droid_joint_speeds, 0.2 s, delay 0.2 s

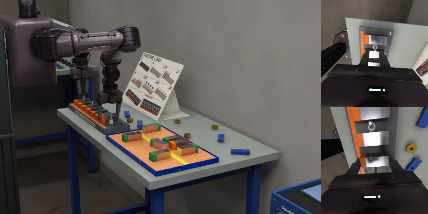R joints 95 16 -115 103 -60 2 -94, 397 -4 39, -5 10 -99, 100 0 -5, 79. L joints 116 69 -131 118 -71 0 46, 395 320 88, 0 0 -100, 100 0 0, 29. Torso joints 790. Base. Camera -493 -2098 744, 47 84 -28, 87 -49 0

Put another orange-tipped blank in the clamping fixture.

[0.00, 0.00, -0.01, 0.00, 0.01, -0.05, 0.00, 0.38, 0.00, -0.01, 0.00, -0.01, 0.00, 0.00, 0.00, 0.74, -0.001, 0.000, 0.000, 0.00]
